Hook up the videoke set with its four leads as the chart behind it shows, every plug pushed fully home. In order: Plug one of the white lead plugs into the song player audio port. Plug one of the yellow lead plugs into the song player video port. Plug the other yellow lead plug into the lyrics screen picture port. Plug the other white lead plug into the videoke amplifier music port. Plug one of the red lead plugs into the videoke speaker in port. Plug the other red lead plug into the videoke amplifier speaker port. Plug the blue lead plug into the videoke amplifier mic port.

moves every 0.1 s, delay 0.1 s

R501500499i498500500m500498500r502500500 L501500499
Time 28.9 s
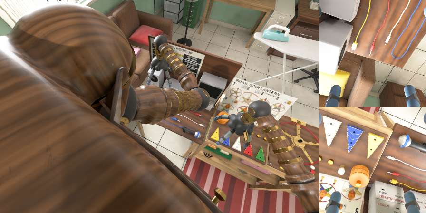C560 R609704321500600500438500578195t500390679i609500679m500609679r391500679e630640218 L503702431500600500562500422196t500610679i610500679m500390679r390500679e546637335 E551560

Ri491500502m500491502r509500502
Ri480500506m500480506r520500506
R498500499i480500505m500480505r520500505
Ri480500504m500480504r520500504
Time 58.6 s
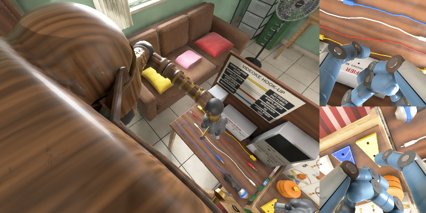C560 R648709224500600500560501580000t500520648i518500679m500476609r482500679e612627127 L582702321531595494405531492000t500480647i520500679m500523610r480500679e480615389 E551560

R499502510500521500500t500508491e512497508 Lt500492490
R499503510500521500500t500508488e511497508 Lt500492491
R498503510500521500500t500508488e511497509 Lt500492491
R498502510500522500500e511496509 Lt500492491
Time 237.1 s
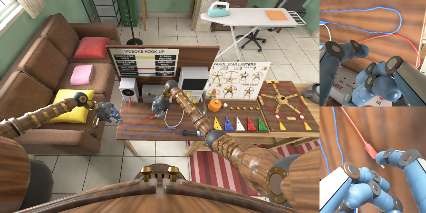C560 R493740372460589479579545541000t500523646i520500679m500476602r480500679e570665295 L432720350556583496435541436000t500478647i522500679m500524603r477500679e345616272 E500560

hold
Rt500506493
Rt500506491 L501499499t500494493
R498505497500501500500t500506490
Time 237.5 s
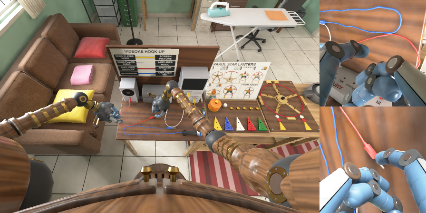C560 R493740372460589480579545541000t500522646i520500679m500476603r480500679e570666294 L432720350556583497435541436000t500478646i522500679m500525603r477500679e345616272 E500560

R493516494500503500500 Lt500494493
R492520494500504500500t500506492
R497517496 Lt500494492
R500510499t500506493
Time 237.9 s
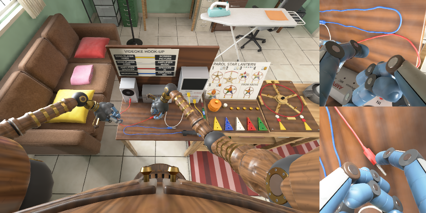C560 R490747370459589481581545538000t500523645i520500679m500476602r480500679e568666293 L432720350556583497435541436000t500478647i522500679m500524603r477500679e345616272 E500560

R501504499t500506494 Lt500494491
Lt500494491
Rt500505494
Rt500506493
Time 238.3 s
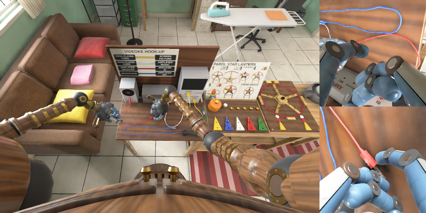C560 R490749370459589481581545538000t500522647i520500679m500476602r480500679e568666293 L432720350556583497435541436000t500478646i522500679m500524603r477500679e345616272 E500560

Rt500506490i485500492r516500492 Lt500494493
Ri483500491 Lt500494494
Ri484500491r515500492
Ri485500491r514500492
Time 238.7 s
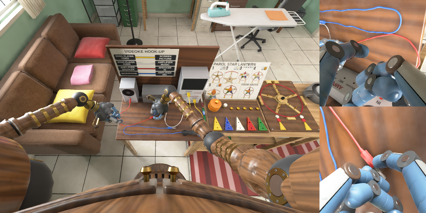C560 R490749370459589481581545538000t500523645i511500675m500476602r489500674e568666293 L432720350556583497435541436000t500478647i522500679m500525602r477500679e345616272 E500560

Rt500506493i485501490r515500491
Rt500506494
Rr515500490 Lt500494491
Rt500505494 Lt500494491
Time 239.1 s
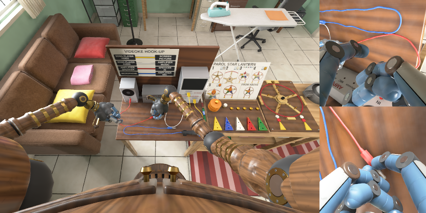C560 R490749370459589481581545538000t500522646i511500675m500475602r490500675e568666293 L432720350556583497435541436000t500478647i522500679m500524603r477500679e345616272 E500560

hold
hold
R500486496 L520504502499503500500t500494493e509505520
R497472492500501500500 L540509506497506499500e518511536
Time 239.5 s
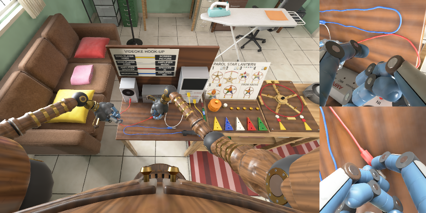C560 R490747370459589481581545538000t500522646i510500675m500476603r490500675e569667292 L435721351556583495434541436000t500478646i522500679m500525603r477500679e347617275 E500560

R493467483500504500500 L548511508497508498500t500494493e525517540
R491469477500506500500 L547511508497508498500e527517537
R493481482 L546510507497507498500t500494492e529516537
R497493492499501500500 L545510506497507499500e531516536
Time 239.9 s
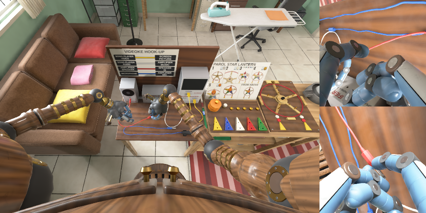C560 R487735363458589485583545533000t500522647i510500675m500476602r490500675e567671282 L456727354558580484428540442000t500478647i522500679m500524603r477500679e358624292 E500560

L545511507497507499500t500494491e534516535
L543510507497506499500e534514532
L527506504498503499500e522508519
L509501500
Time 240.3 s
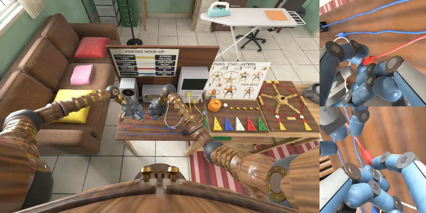C560 R486735362458589484583545532000t500522646i510500675m500476603r490500675e567671282 L472731356557578474424538447000t500478646i522500679m500524603r477500679e370629303 E500560

L500498498501500500500t500494493
R500499498 L499498498
Lt500494493
hold
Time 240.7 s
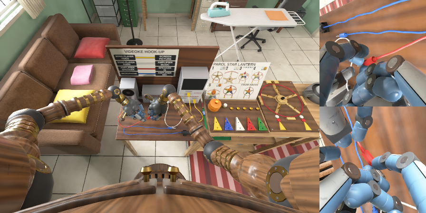C560 R486735363458589484583545532000t500522647i510500675m500476603r490500675e568671283 L472731357557578475424538447000t500478647i522500679m500525602r477500679e370629304 E500560

L503501501t500494492
L506508504501500500500
L510513507501501500500t500494492
L512512506t500494491
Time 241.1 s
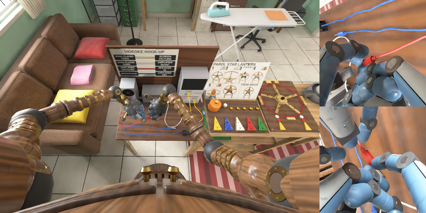C560 R486735362458589484583545532000t500522646i510500675m500476603r490500675e567671283 L474734359557578475424539448000t500478646i522500679m500524603r477500679e374631306 E500560

L512509504501501501500
L510506502t500494492
L509503500t500494493
L505501499t500494494
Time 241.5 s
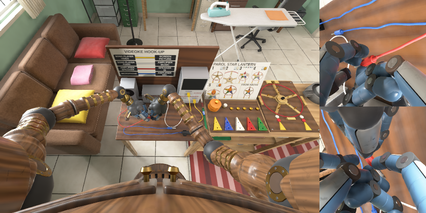C560 R486735362458589484583545532000t500522647i510500675m500476603r490500675e567671283 L478737360556579474423539449000t500478646i522500679m500525603r477500679e377633308 E500560

L502500499
hold
hold
Li492500499r508500499
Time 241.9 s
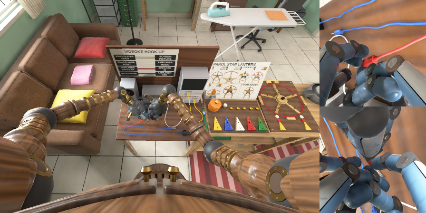C560 R486735362458589484583545532000t500522647i510500675m500476603r490500675e567671283 L479738360556579475423539449000t500478648i522500679m500524603r477500679e378634308 E500560

Lt500494491
Li492500499r508500499
Lt500494491i494500500r506500500
Li492500499r508500499
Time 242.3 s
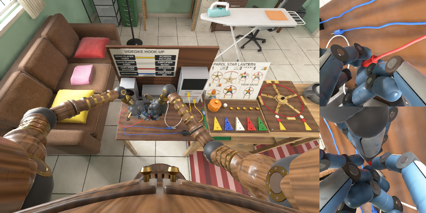C560 R486735362458589484583545532000t500522646i510500675m500476603r490500675e567671283 L479738360556579475423539449000t500478646i516500679m500524603r484500679e378634308 E500560

Lt500494493i492500499r508500499
Li492500499r509500499
Li489500497r511500496
Lt500494490i487499494r514500493
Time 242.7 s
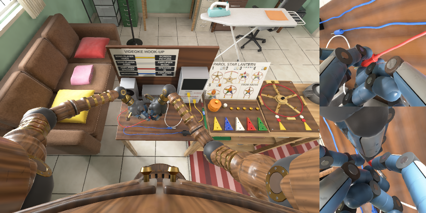C560 R486735362458589484583545532000t500522647i510501675m500476602r490501675e567671283 L479738360556579475423539449000t500478646i515500682m500524603r485500682e378634308 E500560

Li490499494r511499494
hold
hold
Rt500506490i507500500r493500500
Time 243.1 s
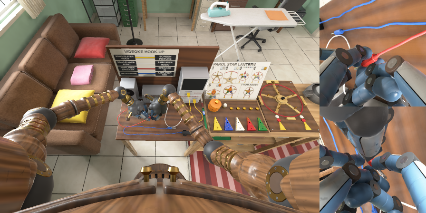C560 R486735362458589484583545532000t500522646i510501675m500476603r490501675e567671283 L479738360556579475423539449000t500478644i515500682m500524603r485500682e378634308 E500560

Rt500506491i508500501r492500501
Ri508500500r492500500
Ri511500502r489500502
Rt500506494i505500503r494499503
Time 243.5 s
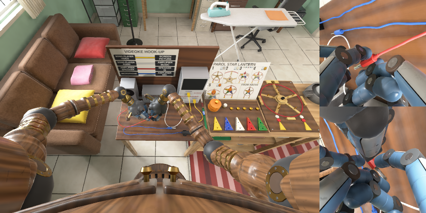C560 R486735362458589484583545532000t500522645i519501675m500475602r482501675e567671283 L479738360556579475423539449000t500478644i515499681m500524603r486500682e378634308 E500560

Ri502500503r498499503
Rt500506493i497499502r503499502
Rt500506490i498499501r502499501
Ri499500501r501500501
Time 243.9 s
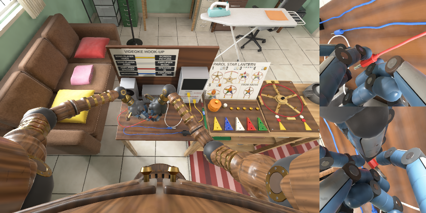C560 R486735362458589484583545532000t500522646i520500678m500476603r479500678e567671283 L479738360556579475423539449000t500478644i515499681m500524603r486499682e378634308 E500560

Ri500500501r500500501
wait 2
R516488503
R532478505500502500500t500506493 L501499500501498500500
R542484495500507500500 L501499502503493502500
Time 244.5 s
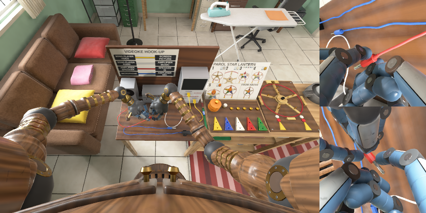C560 R491731364458589484583545532000t500523644i520500679m500476602r480500679e568671282 L479738360556579475423539449000t500478644i515499681m500524603r486499682e378634308 E500560

R546496481500511500500t500505494 L501498503505487505500e488494495
R548502474500513500500t500505494 L501497504506484506500
R548504472499513499500 L501497505506484506500
R548506472499513499500 L502498505506484506500
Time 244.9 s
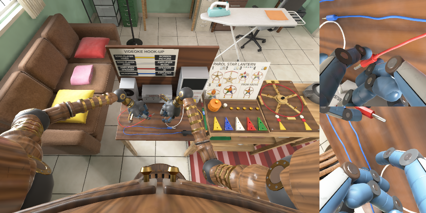C560 R513730355455589493588546515000t500522646i520500679m500476603r480500679e561677257 L479737364553585494433538436000t500478644i515499681m500524603r486499682e372631305 E500560

R547510474499513499500t500506491 L502499506505484506500e496497498
R538522479499511499500t500506491 L502499506505484506500e499502497
R527531485499508499500 L502499505504484507500
R515521491 L503499505504484508500
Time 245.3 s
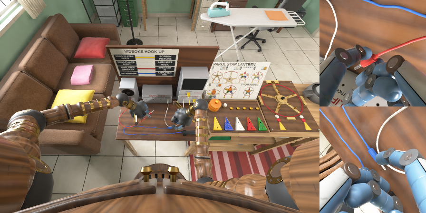C560 R528737347454589500589546501000t500522645i520500679m500476603r480500679e552677244 L479737367545588511445537425000t500478644i515499681m500525603r486499682e371630304 E500560

R506507496 L504498506504484508500
Rt500506493 L503498506503483508500
R500499499500500499500t500506494 L502499507502483508500
L503499507502483508500
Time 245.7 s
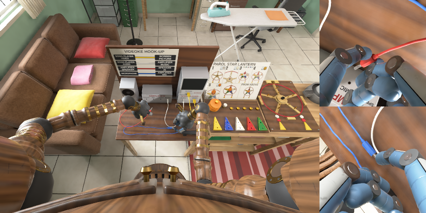C560 R531740346455589500589545499000t500522646i520500679m500475602r480500679e550677242 L479737371529592525463535414000t500478644i515499681m500524603r486499682e376641298 E500560

Rt500506493 L504499506501484509500
R501500499 L503499507501484509500
Rt500506491 L502500508500483509500e526513508
Rt500506490 L499500513500484507500
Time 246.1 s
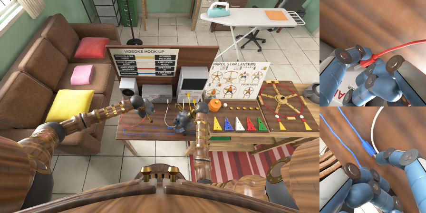C560 R531740346455589500589545499000t500522646i520500679m500476603r480500679e550677242 L479737375513594531479533408000t500478645i515499681m500525602r486499682e384646298 E500560

Rt500506491 L496500519500486505500
L493501522500489503500
L493501520500492501500
Rt500506493 L495500512
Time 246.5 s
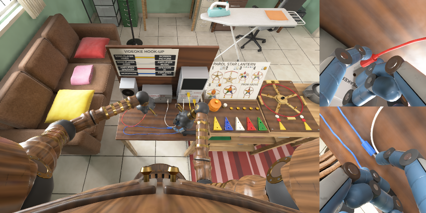C560 R530740346455589500589545499000t500523645i520500679m500476602r480500679e550677242 L476737384501595531497531405000t500478644i515499681m500524603r486499682e393650302 E500560

Rt500505494
hold
hold
Rt500506493 L497499502
